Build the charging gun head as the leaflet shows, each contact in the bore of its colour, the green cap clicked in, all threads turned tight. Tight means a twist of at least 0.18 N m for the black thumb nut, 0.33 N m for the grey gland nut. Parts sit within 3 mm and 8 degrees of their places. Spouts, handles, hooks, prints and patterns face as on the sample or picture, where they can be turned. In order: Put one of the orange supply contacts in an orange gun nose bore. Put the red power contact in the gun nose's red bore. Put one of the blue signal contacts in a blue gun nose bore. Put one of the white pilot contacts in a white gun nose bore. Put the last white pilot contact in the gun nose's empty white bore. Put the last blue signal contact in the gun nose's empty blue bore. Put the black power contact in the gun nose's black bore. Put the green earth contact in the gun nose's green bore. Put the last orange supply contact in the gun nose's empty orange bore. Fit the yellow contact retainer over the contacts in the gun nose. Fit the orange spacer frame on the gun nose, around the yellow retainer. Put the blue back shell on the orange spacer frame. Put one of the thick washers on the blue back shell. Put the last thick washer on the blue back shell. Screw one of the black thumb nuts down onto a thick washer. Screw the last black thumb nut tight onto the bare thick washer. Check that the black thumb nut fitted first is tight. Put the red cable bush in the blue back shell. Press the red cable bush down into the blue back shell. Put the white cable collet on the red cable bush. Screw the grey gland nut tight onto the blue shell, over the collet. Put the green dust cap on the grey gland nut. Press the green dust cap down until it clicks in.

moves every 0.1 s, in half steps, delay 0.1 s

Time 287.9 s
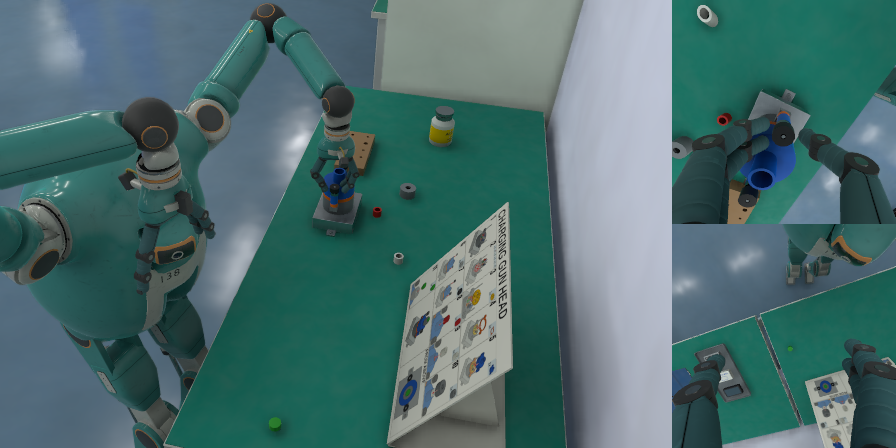C540 R442672427500600500549500587126t500425646i512574647m488574647e372626405 L509736561500600500402500482027t500523646i512478647m488478647e467657619

Lt500495500m500505500
Lt500495500i500506500m500505500
Lt500495500i500506500m500505500
Lt500499500i500506500m500505500
Lt500501500i500503500m500501500
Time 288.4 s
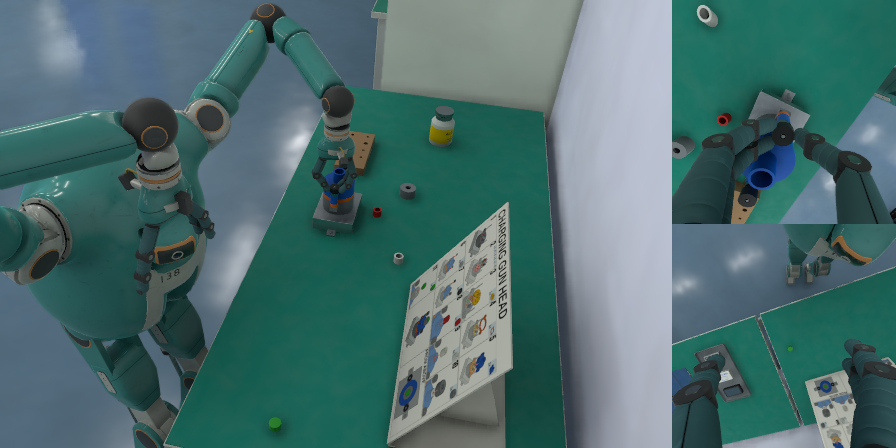C540 R442672427500600500549500587126t500425646i512574647m488574647e372626405 L509736561500600500402500482018t500520646i512485647m488483647e467657619

Lt500487494i500509496m500509496
Lt500474487i500518491m500518492
Lt500465480i500525487m500525488
Lt500467482
hold
Lt500469482
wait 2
L502498500500514500500
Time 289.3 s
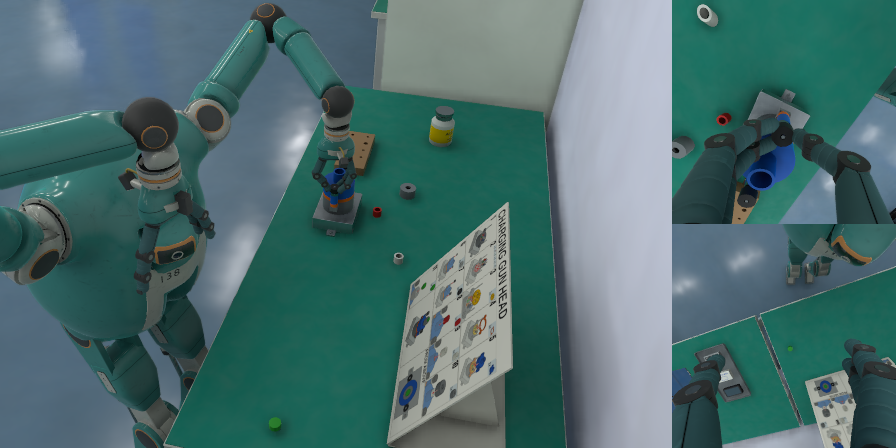C540 R441672427500600500549500587126t500425646i512574647m488574647e372626405 L509736561500600500402500482013t500517645i512487646m488485646e467657619

L502498502500528500500
L502498502500536500500
L502498502500540500500
L502500502500542500500
L502500502500540500500
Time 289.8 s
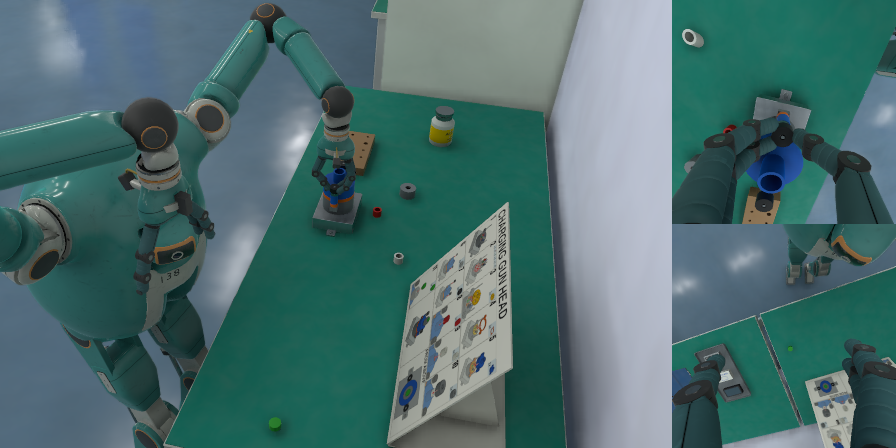C540 R441672427500600500549500587126t500425646i512574647m488574647e372626405 L509736561500600500401500512014t500517645i512486646m488486646e467657619

L502498502500532500500
L500498500500522500500i500527487m500521490
L500498498500516500500
L500498498500516500500
L500498498500516502500
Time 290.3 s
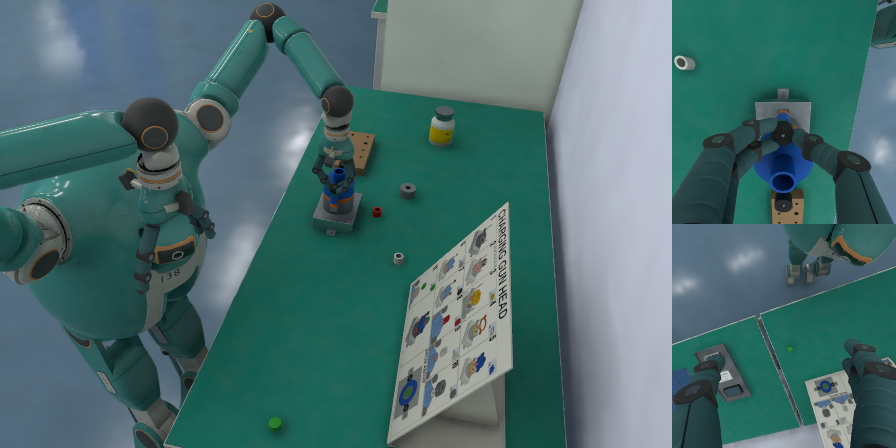C540 R442672427500600500549500587126t500425646i512574647m488574647e372626405 L509736562500600500405500531012t500516644i512485647m488488645e467657619

L500498498500516502500
L500498498500526500500
L500498498498534500500t500470483i500528486m500518491
L500498498498530500500
L501498496500522500500
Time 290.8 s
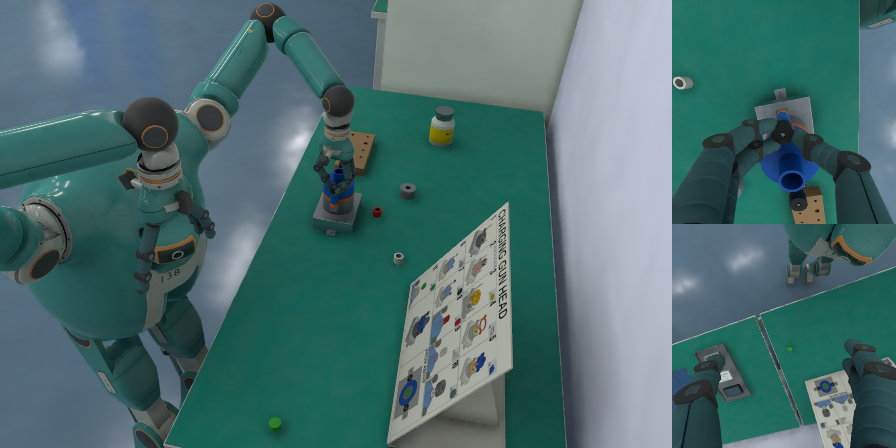C540 R442672427500600500549500587126t500425646i512574647m488574647e372626405 L509736562500600500413500550012t500516644i512484647m488489645e467657619

L500500498500494500500
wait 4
Lt500481491i500518492m500510495
Lt500497499i500503499m500502499
Lt500501500i500499500m500499500
Lt500502500i500498500m500497500
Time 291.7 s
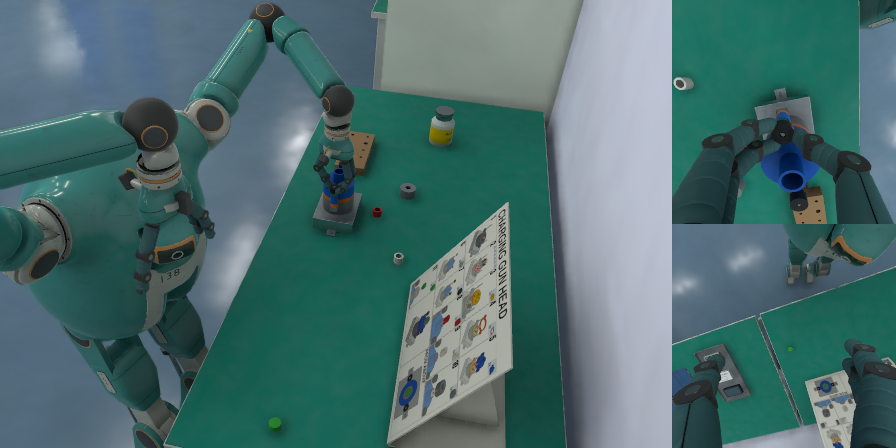C540 R441672427500600500549500587126t500425646i512574647m488574647e372626405 L509736562500600500412500547014t500517645i512483647m488489645e467656619

Lt500503500i500497500m500496500
Lt500506500i500494500m500490501
Lt500507500i500494500m500488501
Lt500505500i500496500m500489501
Lt500501500m500495500
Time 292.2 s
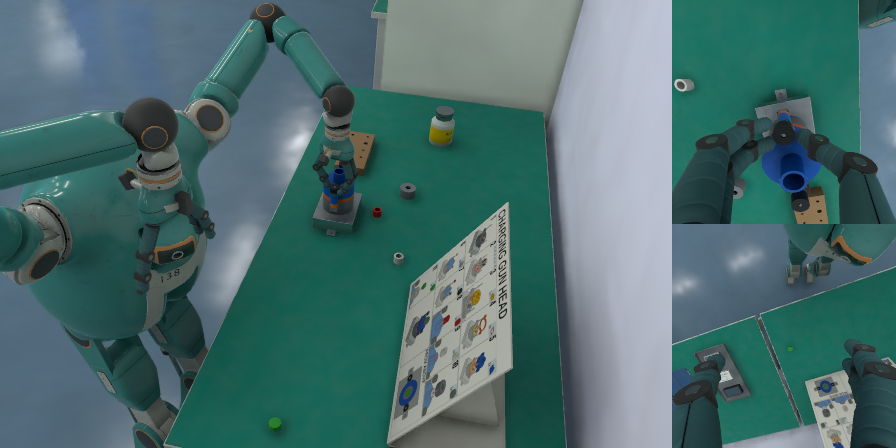C540 R442673427500600500549500587126t500425646i512574647m488574647e372626405 L509736562500600500412500548029t500525645i512477647m488479646e467657619

Lm500499500
hold
hold
L500484502
L500466502500498500500
L504446501500488500500
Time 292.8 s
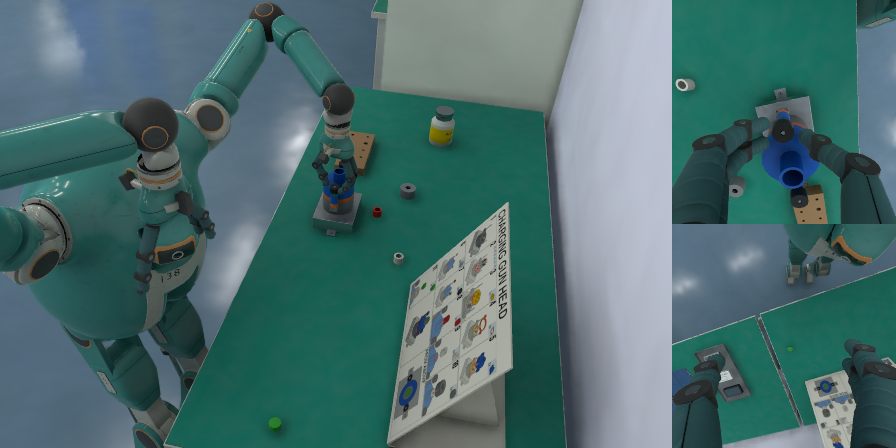C540 R442672427500600500549500587126t500425646i512574647m488574647e372626405 L509733562500600500412500547031t500525645i512476647m488477646e465656619

L509438504502478500500i500501499
L530454514500470500500
L551480522500464500500
L564498526500462502500
L568506529500464500500
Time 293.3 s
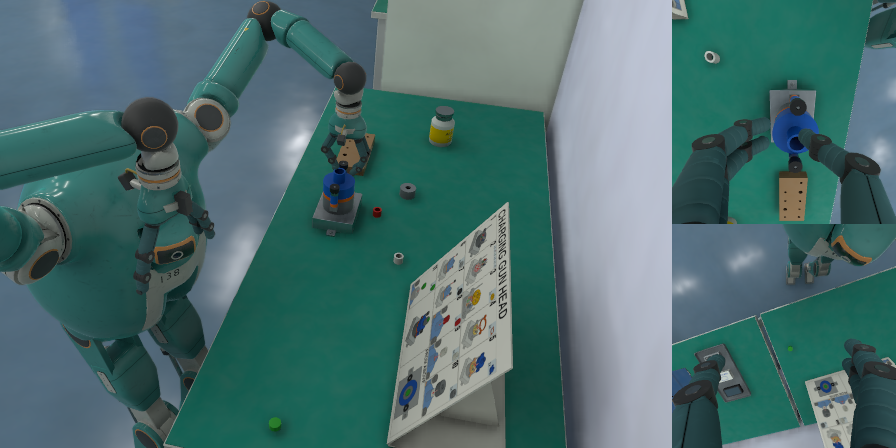C540 R441673427500600500549500587126t500425646i512574647m488574647e372626405 L519723566499600500402500521030t500525645i512478646m488477646e467657619

L568506529502464500500
L566506528502462500500
L566508528500462500500
L562512526500464498500
L541534518502464498500
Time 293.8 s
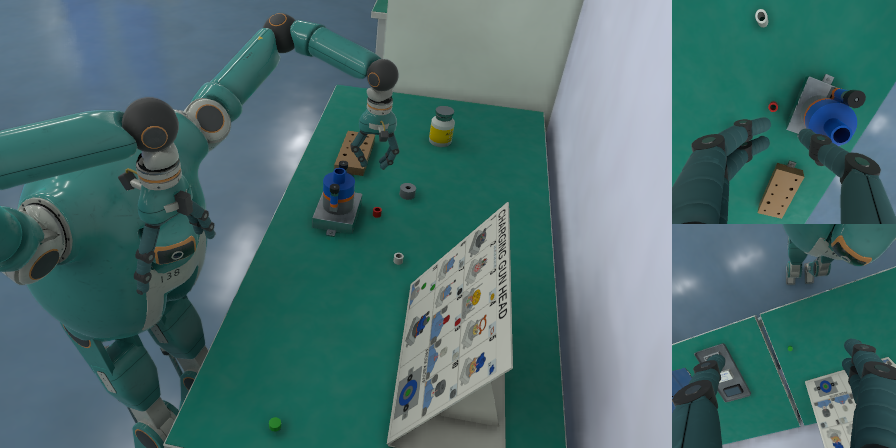C540 R442672427500600500549500587126t500425646i512574647m488574647e372626405 L537725573499600499401499486030t500525645i512477646m488477646e476664616

L517558507502464500500
L504570503500462500500
L500572500500462498500
L498572500500464498500
L498572500500464500500
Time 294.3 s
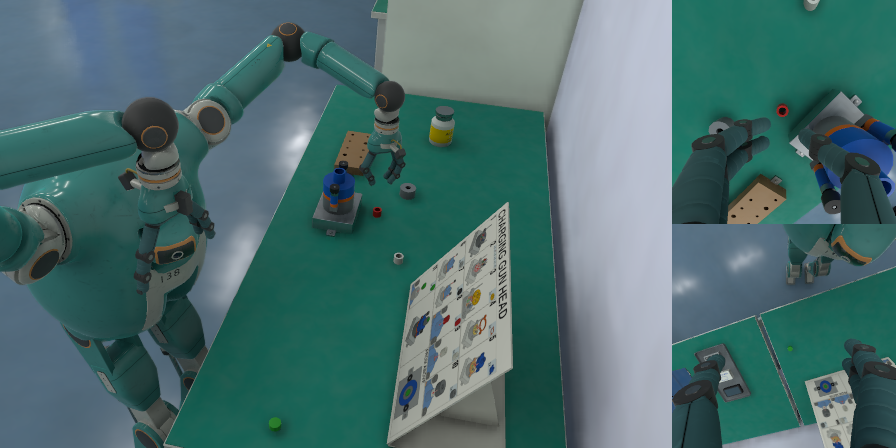C540 R441672427500600500549500587126t500425646i512574647m488574647e372626405 L539743575500600500412500453030t500525645i512477646m488477646e480668616

L500566500500468500500
L500558500500472500500
L500544500500484500500
L500534500
L500518500
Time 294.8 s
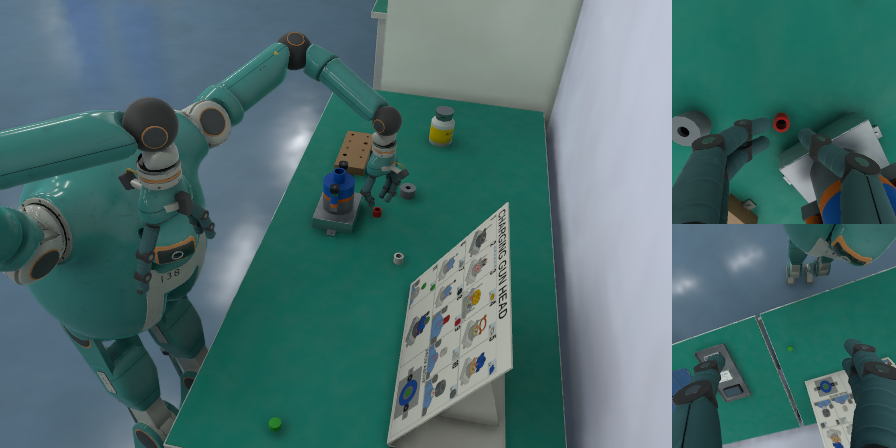C540 R442672427500600500549500587126t500425646i512574647m488574647e372626405 L539757575499600500423499437030t500525645i512477646m488477646e483673615

L500506498
hold
L500500500
hold
L500500500500498500500
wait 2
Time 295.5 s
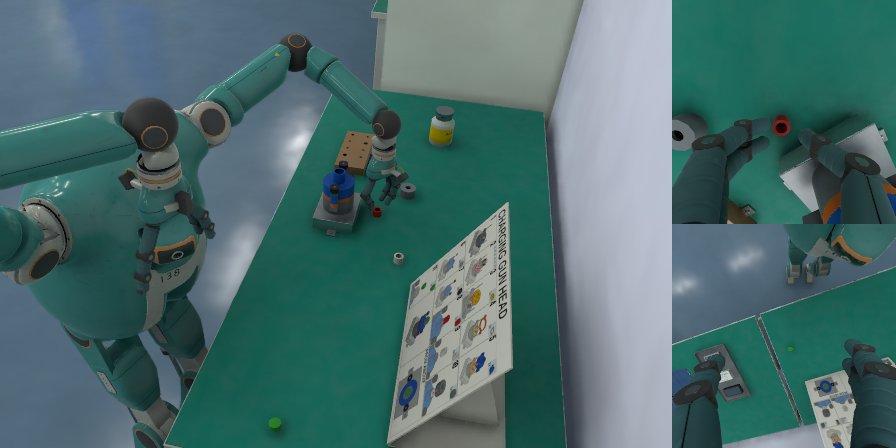C540 R442672427500600500549500587126t500425646i512574647m488574647e372626405 L539758574499600500423499436030t500525645i512477646m488477646e483674615

L497514504
L497528508
L497532508
L500526502
L500516500
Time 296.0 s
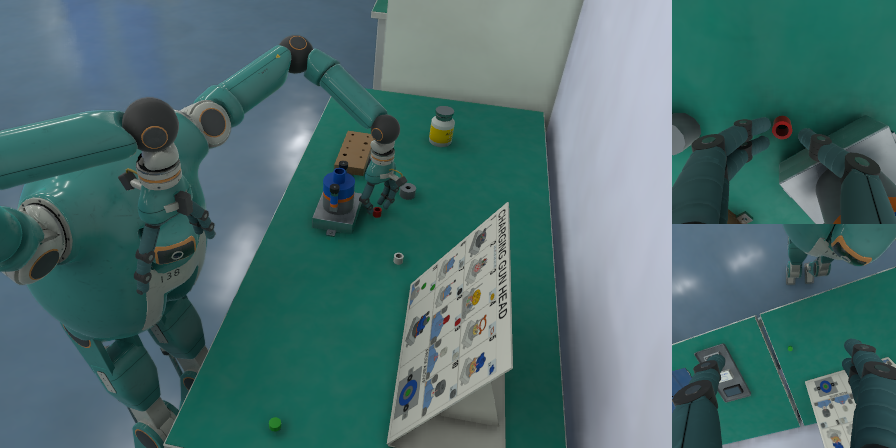C540 R442673427500600500549500587126t500425646i512574647m488574647e372626405 L539764576499600500423499436030t500525645i512477646m488477646e484676615

hold
hold
hold
Lt500496500i500504500m500504500
hold
hold
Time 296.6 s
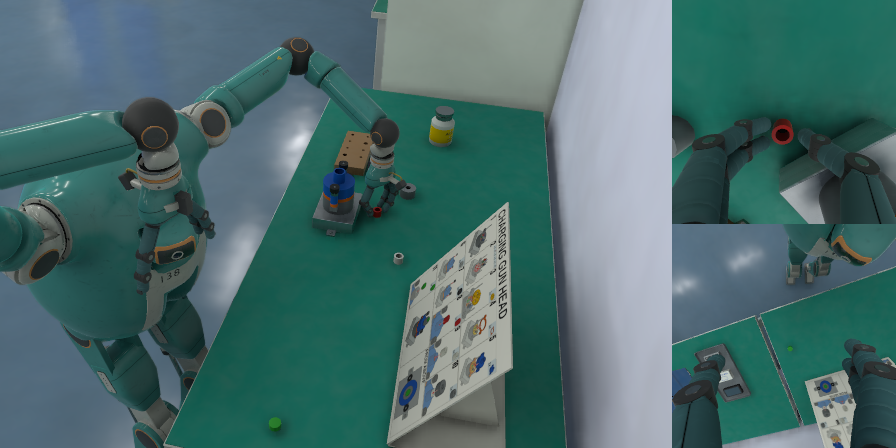C540 R442672427500600500549500587126t500425646i512574647m488574647e372626405 L539765576499600500423499436025t500522645i512480646m488479646e484676615

Lt500496500i500504500m500504500
Lt500496500i500504500m500504500
Lm500504500
Lt500496500i500504500m500504500
Lt500501500i500499500m500504500
Lm500504500
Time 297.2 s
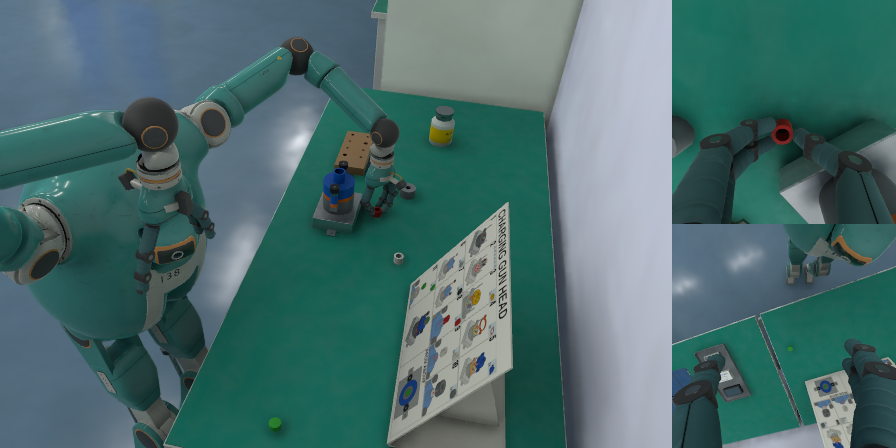C540 R442672427500600500549500587126t500425646i512574647m488574647e372626405 L539765576499600500423499436017t500518645i512484646m488484646e484676615

Lt500498499i500502499m500501499
Lt500493498i500505499m500502499
Lm500501499
Li500503499
Li500504499m500503499
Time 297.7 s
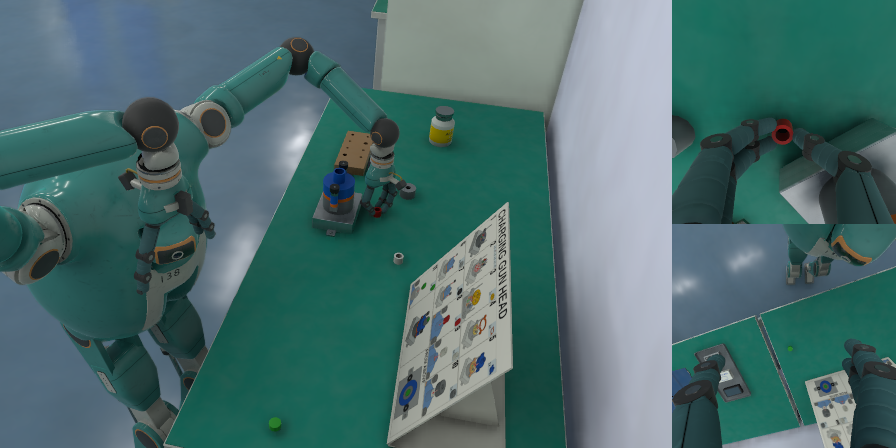C540 R442672427500600500549500587126t500425646i512574647m488574647e372626405 L539765576499600500423499436015t500517645i512484646m488485646e484676615

Lt500494498i500505498m500504498
hold
Li500506498
L500492500m500504499
L500478500
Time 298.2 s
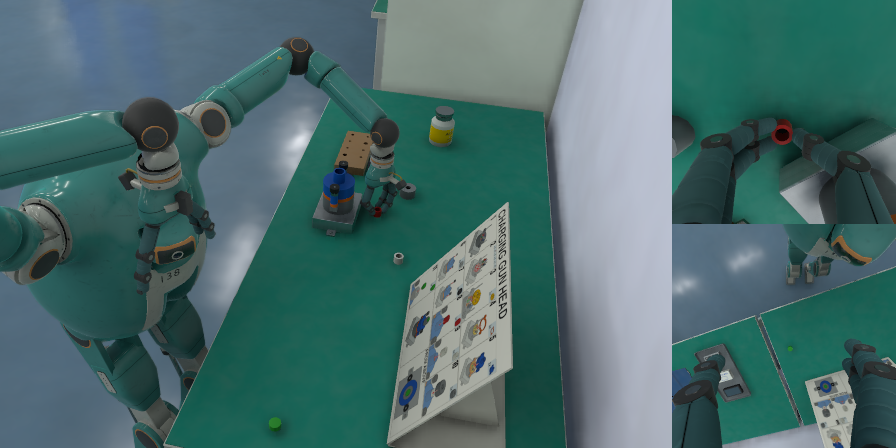C540 R442673427500600500549500587126t500425646i512574647m488574647e372626405 L539765576499600500423499436015t500517645i512484646m488485646e484676615

L500452500t500493498
L500422500i500506498m500505499
L502402500500502498500
L500394500i500507498
L500392500500502500500t500493497
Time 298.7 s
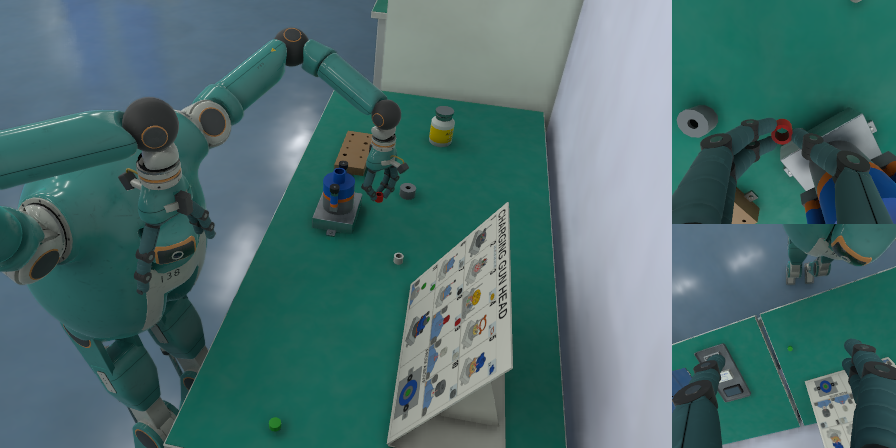C540 R441672427500600500549500587126t500425646i512574647m488574647e372626405 L539746576501600500423500437014t500516645i512484646m488485646e479667616

L500392500m500505498
L488404500t500492497m500506498
L466422498500502500500i500508497
L436452496e451464513
L409478496500502500500e430454516
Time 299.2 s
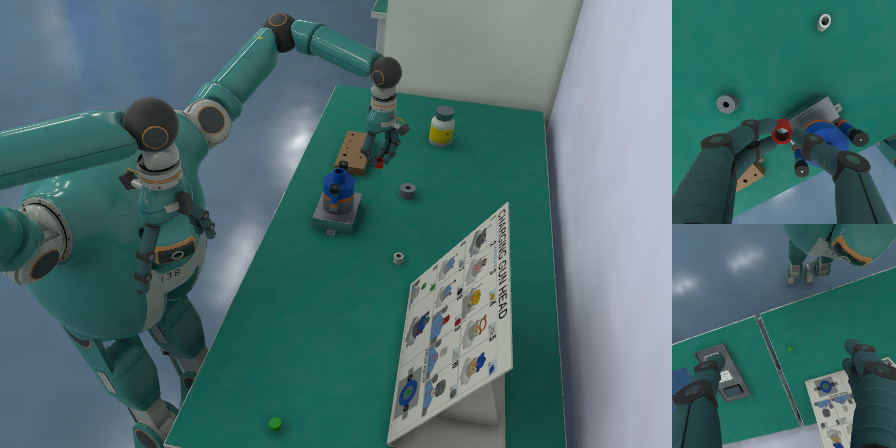C540 R442673427500600500549500587126t500425646i512574647m488574647e372626405 L531721575501600500422501438014t500516645i512484646m488485646e470659618

L403500495e423450510
L412512494500502502500
L436520494
L470526497
L492524501
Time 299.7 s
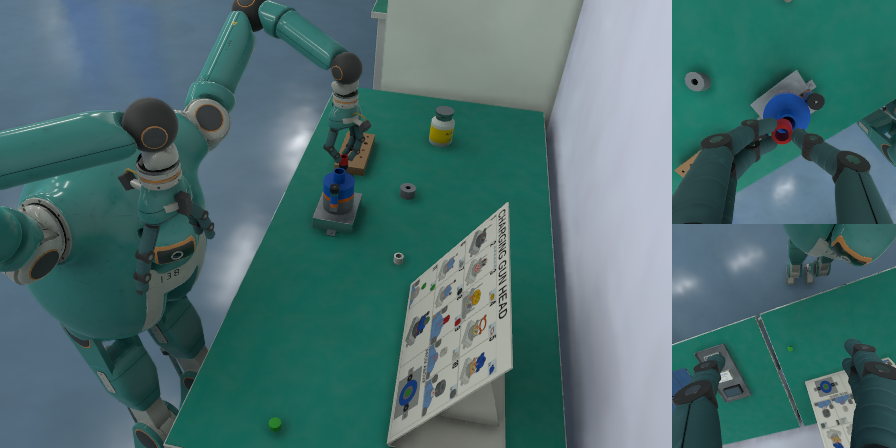C540 R441672427500600500549500587126t500425646i512574647m488574647e372626405 L512723574501600500421501439014t500516645i512484646m488485646e455649620

L500512500
L500504500
hold
hold
hold
L500506502
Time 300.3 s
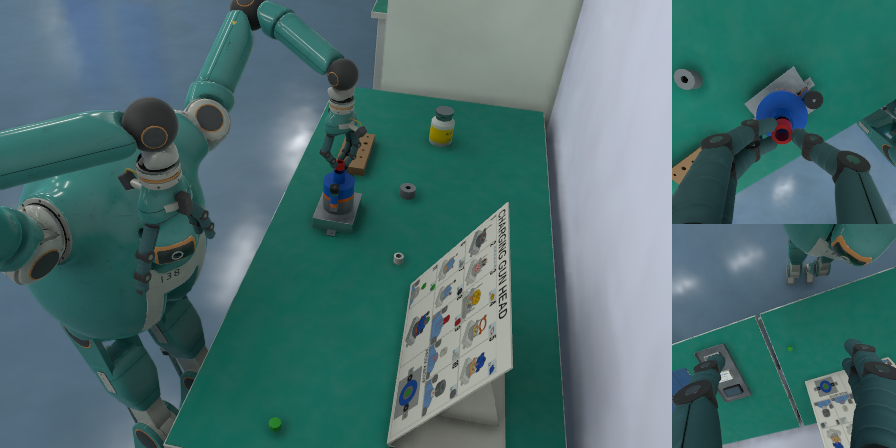C540 R441672427500600500549500587126t500425646i512574647m488574647e372626405 L512726574500600500421500439014t500516645i512484646m488485646e456650620

L497514504500500502500
hold
L500504500
hold
hold
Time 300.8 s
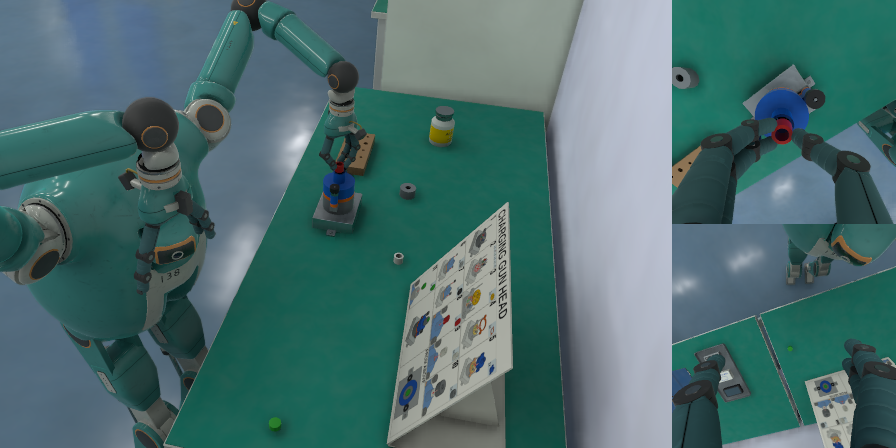C540 R442672427500600500549500587126t500425646i512574647m488574647e372626405 L512728574500600499421499439014t500516645i512484646m488485646e456650620

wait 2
L502500500
hold
L500504500
hold
L500504500
L500504500
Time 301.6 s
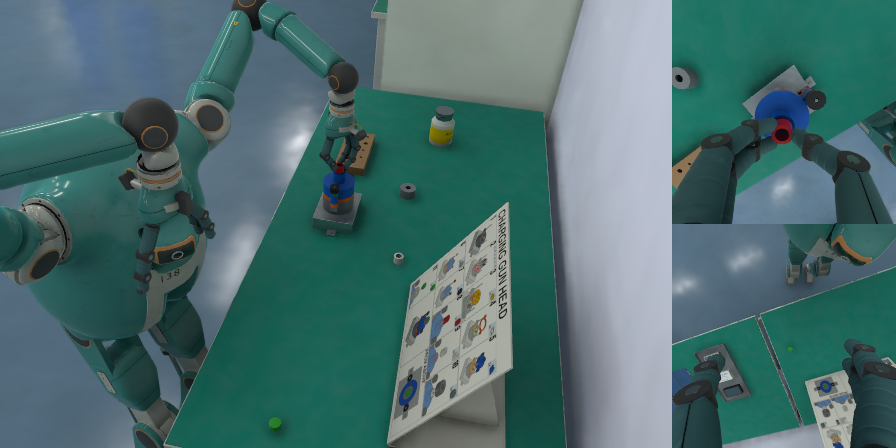C540 R442672427500600500549500587126t500425646i512574647m488574647e372626405 L512728574500600499421499439014t500516645i512484646m488485646e456650620

L500506500
L500506500
L500506500
L500504500
L500504500
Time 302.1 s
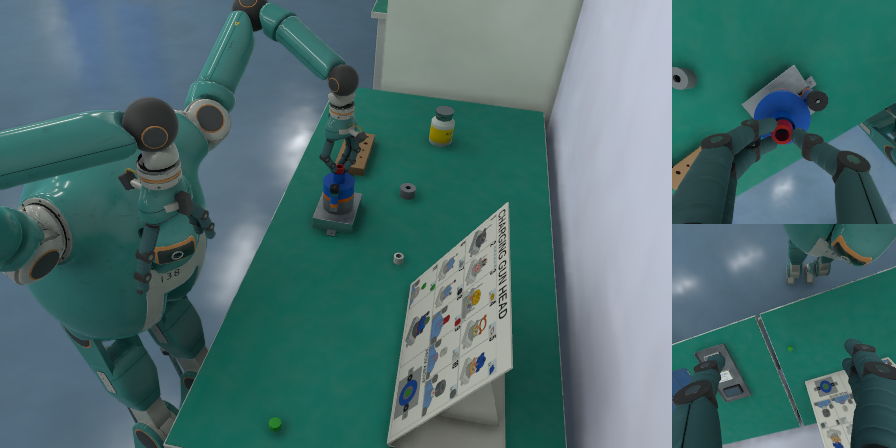C540 R442672427500600500549500587126t500425646i512574647m488574647e372626405 L512730574500600499421499439014t500516645i512484646m488485646e457650619

L500504500
hold
L500502500
L500504500
hold
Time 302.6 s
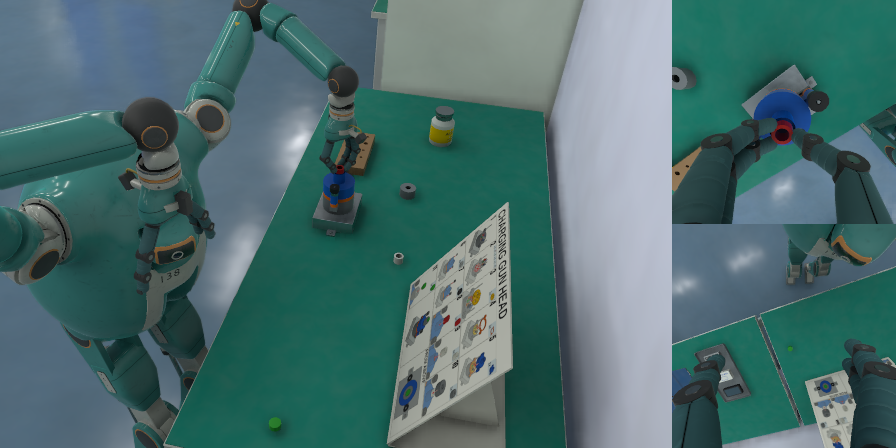C540 R441672427500600500549500587126t500425646i512574647m488574647e372626405 L512730574500600499421500439014t500516645i512485646m488486646e457650619

L500500500
hold
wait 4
Lt500494498i500506498m500504499
Lt500498499i500502499m500502499
Lt500501500i500499500m500499500
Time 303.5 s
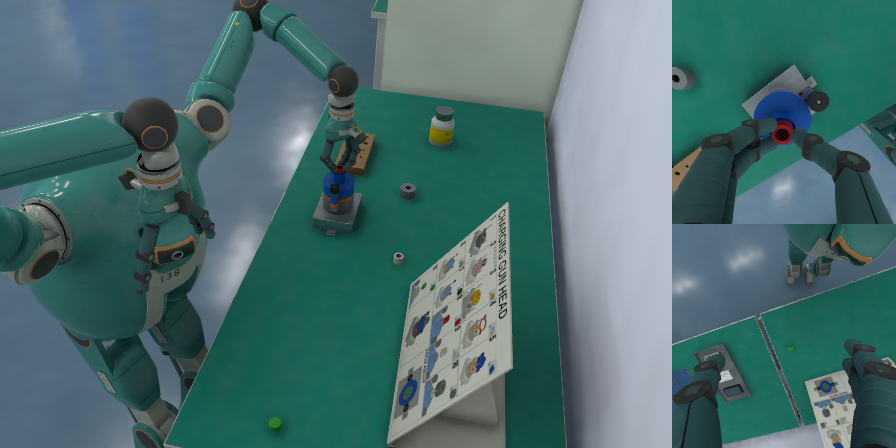C540 R441672427500600500549500587126t500425646i512574647m488574647e372626405 L512730574500600499421499439015t500517645i512485646m488486646e457650619

Lt500502500i500498500m500498500
Lt500503500i500497500m500496500
Li500497500m500497500
hold
Lm500498500
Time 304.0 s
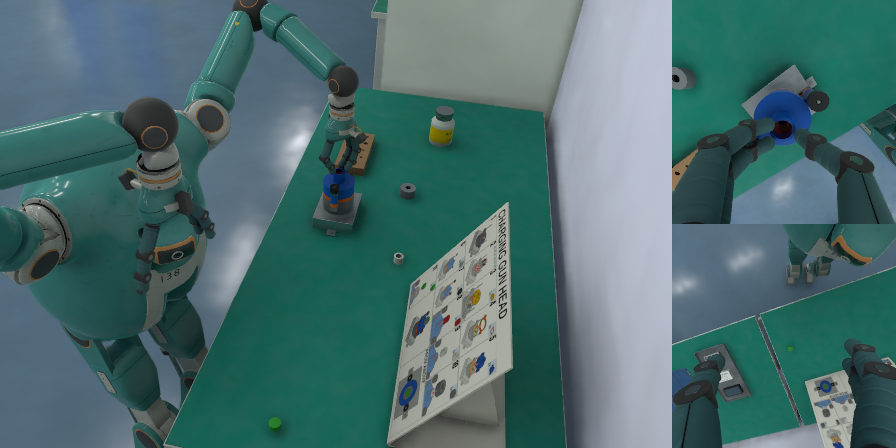C540 R442672427500600500549500587126t500425646i512574647m488574647e372626405 L512730574500600499421499439022t500521645i512481646m488482646e457650619

Lt500501500m500498500
Li500499500
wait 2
L500482500t500508500i500492500m500491500
L506468503t500516500i500484500m500484500
L527472519
L545486533
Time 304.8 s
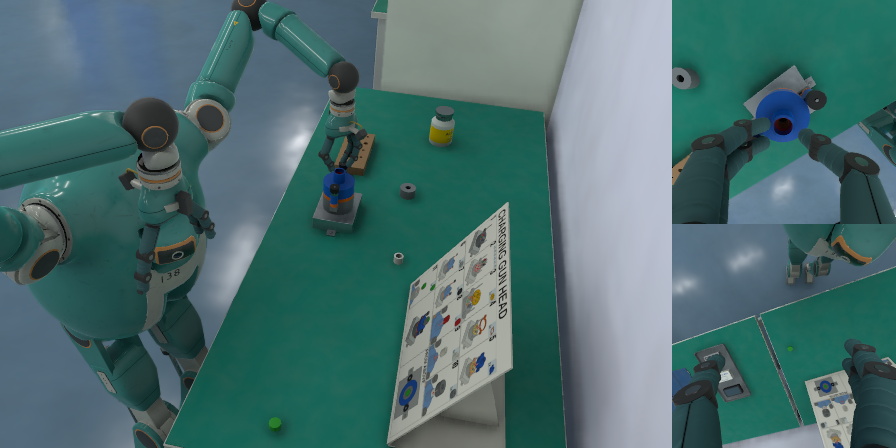C540 R441672427500600500549500587126t500425646i512574647m488574647e372626405 L514725576500600499421500439048t500533645i512468646m488468646e456650619

L541500530502500500500
L525506521
L511506508
hold
L500500500
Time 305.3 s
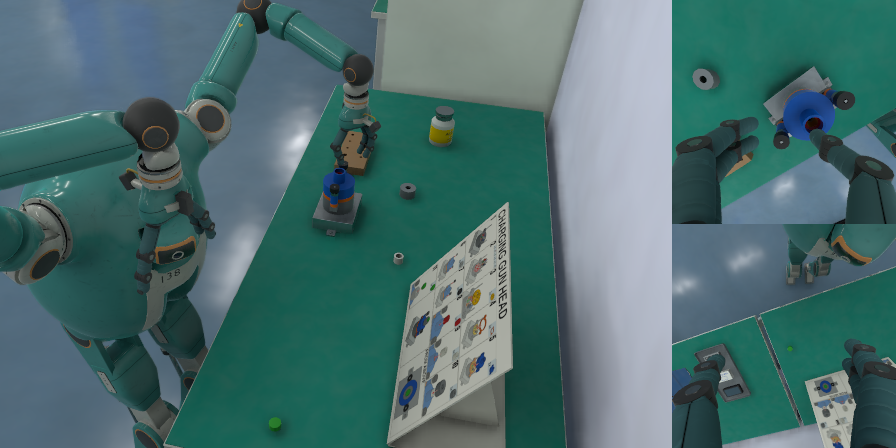C540 R441672427500600500549500587126t500425646i512574647m488574647e372626405 L520726580500600500421500439055t500537645i512464646m488464646e459652619

hold
hold
L500504500
L500508500
L500512500
L500512500
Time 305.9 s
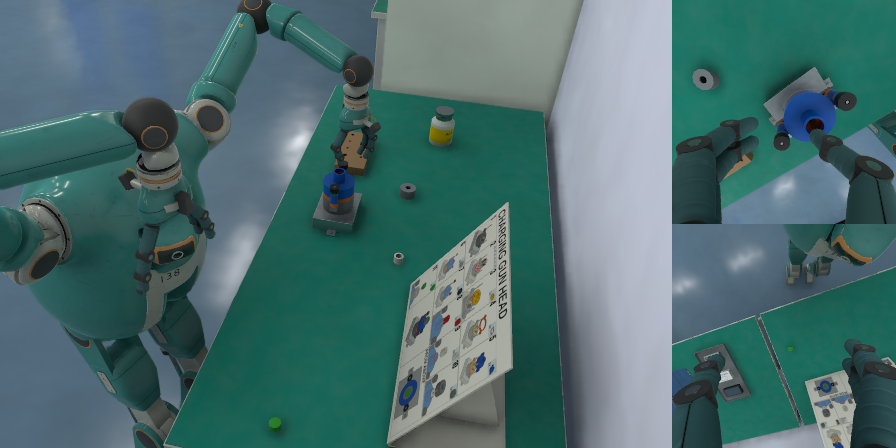C540 R441672427500600500549500587126t500425646i512574647m488574647e372626405 L520727580500600500421500439055t500537645i512464646m488464646e460652619

L500512500
L500512500
L500510500
L500510500
L500512500
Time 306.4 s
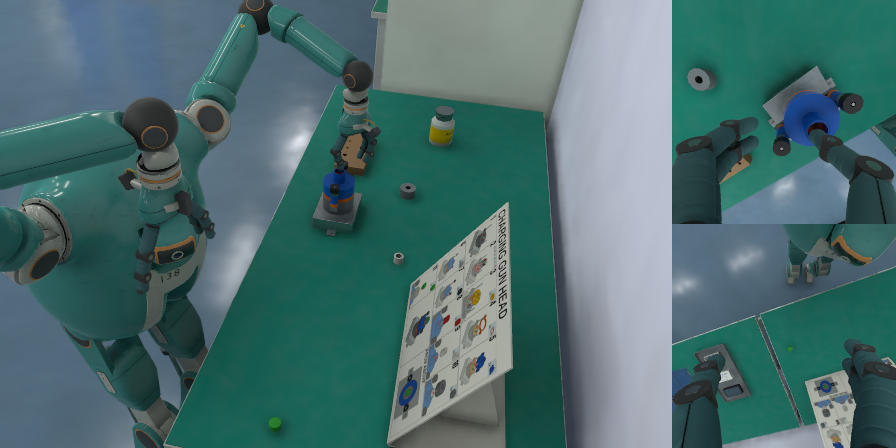C540 R442672427500600500549500587126t500425646i512574647m488574647e372626405 L520730581500600500421500439055t500537645i512464646m488464646e460652619

L500512500
L500510500
L498510500
L500512500
L500512500
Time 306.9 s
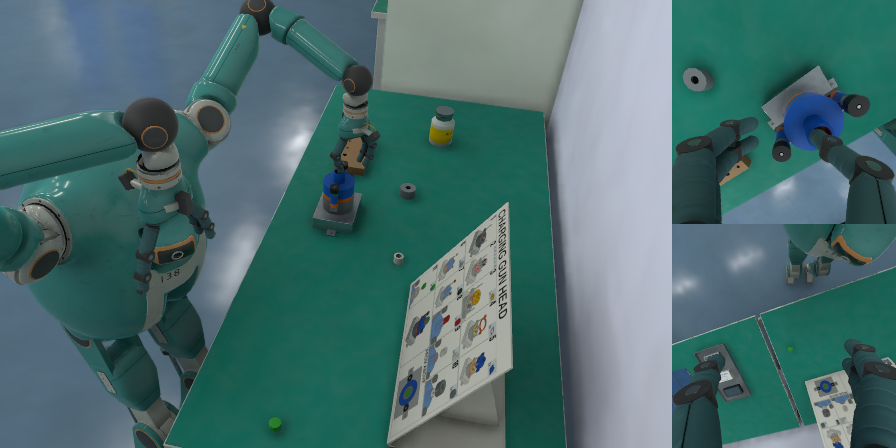C540 R441672427500600500549500587126t500425646i512574647m488574647e372626405 L520733581500600500421500439056t500537645i512464646m488464646e461652619

L500508500
L500506500
L500508500
hold
L500508500t500500501
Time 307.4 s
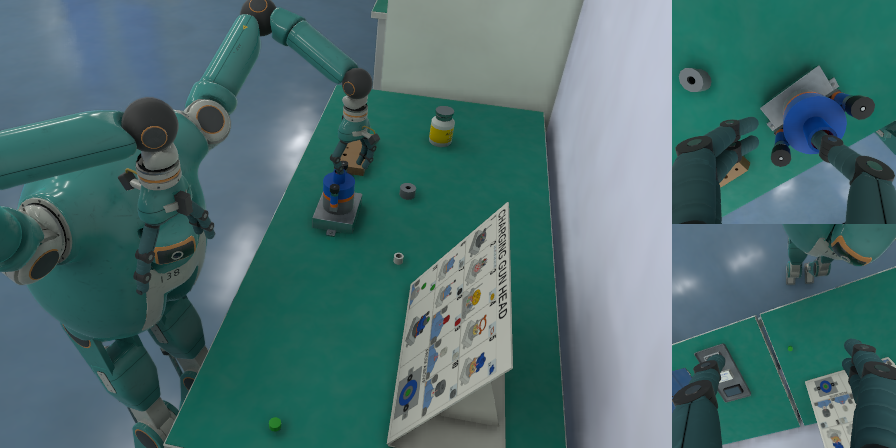C540 R441672427500600500549500587126t500425646i512574647m488574647e372626405 L520735580500600500421500439056t500537645i512464646m488464646e462653619

L500510502
L502510502
L502512502
hold
L500514502t500499501
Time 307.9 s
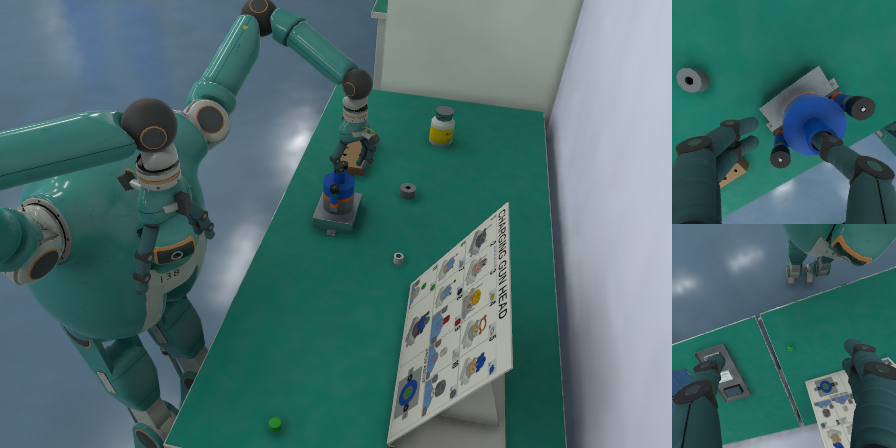C540 R441673427500600500549500587126t500425646i512574647m488574647e372626405 L520735580499600499421499439056t500537645i512464646m488464646e462653619

L500516502
L502518502
L502520502
hold
L501520504
L501522504t500501502
L503524505
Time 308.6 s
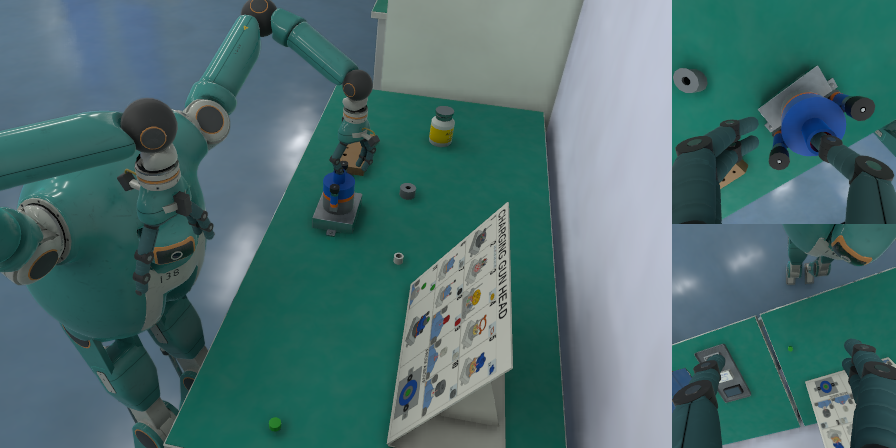C540 R441673427500600500549500587126t500425646i512574647m488574647e372626405 L520736580499600499421498439054t500536645i512464646m488464646e462653619

L503524505t500502502
hold
Lt500502502
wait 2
L502506502t500503502
L502490502
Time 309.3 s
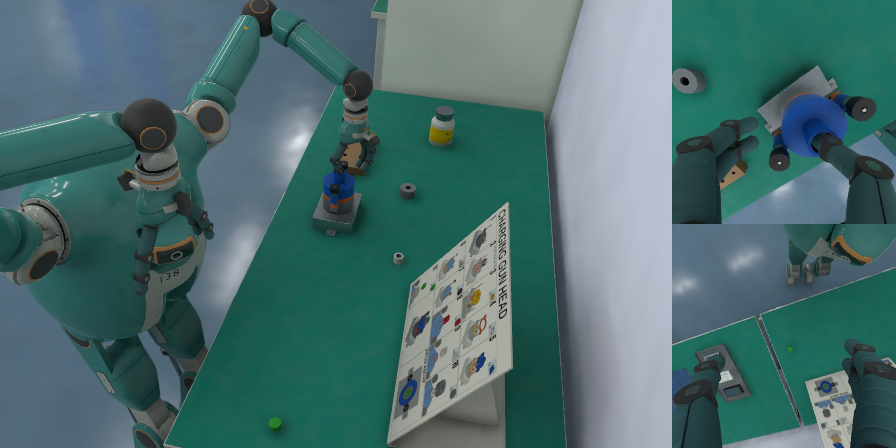C540 R441673427500600500549500587126t500425646i512574647m488574647e372626405 L520736580498600498421498439054t500536645i512464646m488464646e462653619

L502466502
L502444498t500501500i500504500m500504500
L515440474500498498500i500512500m500512500
L528452448t500499499
L542482426t500497499i500499500m500499500
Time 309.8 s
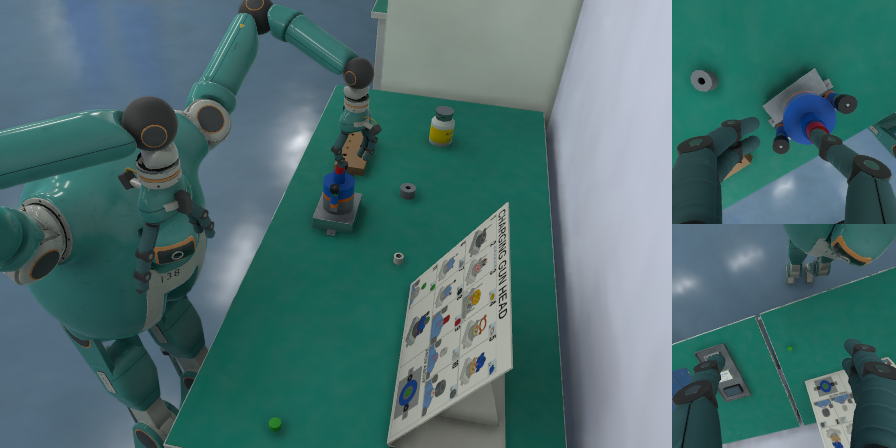C540 R441672427500600500549500587126t500425646i512574647m488574647e372626405 L522725577500600500421500438051t500538646i512470646m488470646e464654619

L550510416t500494499i500497500m500497500
L549526411500498500500t500491498i500498499m500498499
L547528411t500490498i500503499m500503499
Re498500500 L547534411500498498500e589576447
L546542413e581566435
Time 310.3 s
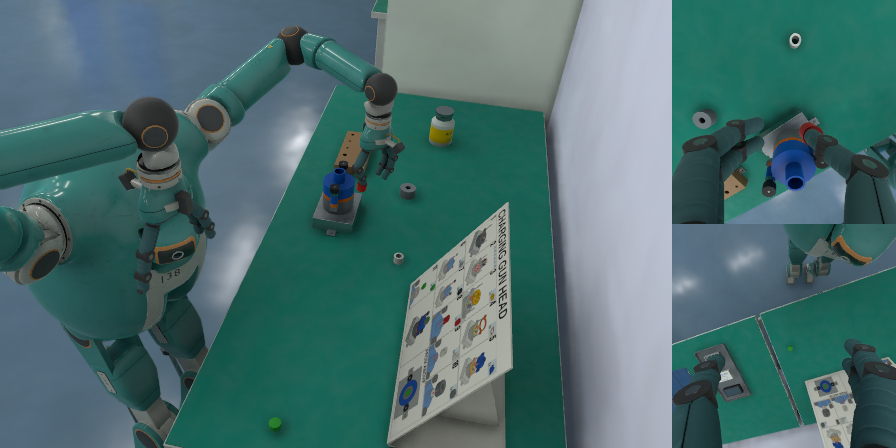C540 R441672427500600500549500587126t500425646i512574647m488574647e372626405 L535728554500600500422500437039t500528644i512472645m488472645e490675609

L546550417500498500500
L543556422
L540564426
L534570435
L522576457500498498500
